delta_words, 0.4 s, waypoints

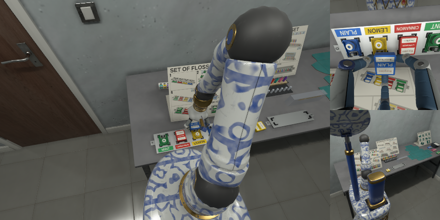R 145 712 389, -1 100 1, -93 -1 38, 52, tips 0 -34 146, 30 17 146, -29 17 146. Base. Head -10 57. Camera 798, 0 83 55, 100 0 0

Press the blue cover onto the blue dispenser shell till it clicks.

R right 101 down 19 near 5 ccw 2 tipright 1 close 15t500508497i490493497m510495498 B500500500
